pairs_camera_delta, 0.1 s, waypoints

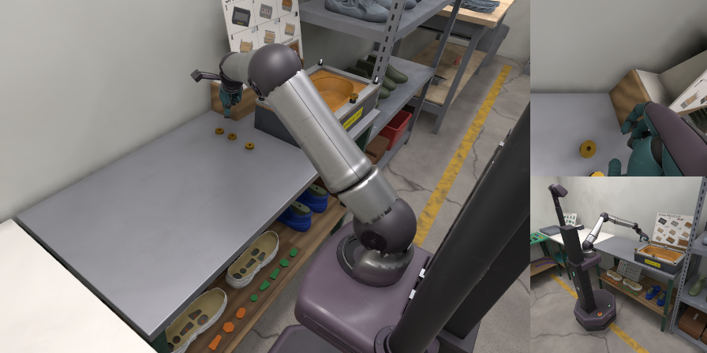R -130 -209 1187, -7 77 64, -16 -64 75, 24, tips 16 20 106, 16 74 108, 6 44 74, -10 40 66, -21 39 59. Base. Camera 1509, 7 -77 -64

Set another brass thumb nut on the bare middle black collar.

position x=-21 y=+23 z=+13 rotation rx=+0.1 ry=-0.1 rz=+0.1 grip=+1 thumb thumb_x=+0 thumb_y=+0 thumb_z=+0 index index_x=+0 index_y=+0 index_z=+0 middle middle_x=+0 middle_y=+0 middle_z=-1 ring ring_x=+0 ring_y=+0 ring_z=+0 little little_x=+0 little_y=+0 little_z=-1 | base forward=+0 left=+1 turn_left=+0.0
